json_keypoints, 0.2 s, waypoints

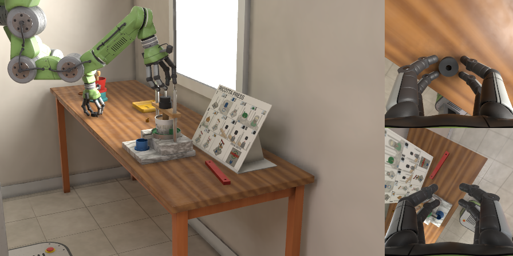R 516 -421 1132, 30 -16 -94, -86 -47 -20, 40, tips 18 -28 147, 18 28 147, -18 28 146, -18 -27 146. L 517 556 778, 13 11 -98, 63 -77 0, 42, tips 18 29 147, 18 -29 147, -18 -28 146, -18 29 146. Base. Camera -228 -2110 1540, 43 85 -30, 89 -45 0
{"right": {"points": [479.4, -402.6, 1245.0, 541.7, -407.1, 1138.2, 490.2, -435.5, 1126.3], "thumb": [18.1, -28.0, 146.9], "index": [18.4, 28.0, 146.6], "middle": [-18.4, 27.9, 146.4], "ring": [-18.4, -27.4, 146.5]}, "left": {"points": [500.6, 543.1, 896.6, 536.1, 532.5, 778.3, 496.9, 580.3, 778.4], "thumb": [18.4, 29.1, 146.7], "index": [18.4, -28.8, 146.7], "middle": [-18.4, -28.4, 146.4], "ring": [-18.4, 29.2, 146.2]}, "base": [0.0, 0.0, 0.000]}

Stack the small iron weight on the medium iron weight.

{"right": {"points": [480.0, -402.3, 1244.9, 542.4, -406.7, 1138.2, 490.5, -435.4, 1126.1], "thumb": [18.1, -28.2, 146.9], "index": [18.4, 28.4, 146.2], "middle": [-18.4, 28.2, 146.5], "ring": [-18.4, -27.8, 146.6]}, "left": {"points": [500.6, 543.1, 896.1, 534.1, 535.1, 777.9, 499.0, 577.9, 778.0], "thumb": [18.4, 25.1, 146.7], "index": [18.4, -24.8, 146.8], "middle": [-18.4, -24.9, 146.4], "ring": [-18.4, 26.2, 146.2]}, "base": [0.2, 0.0, 0.000]}
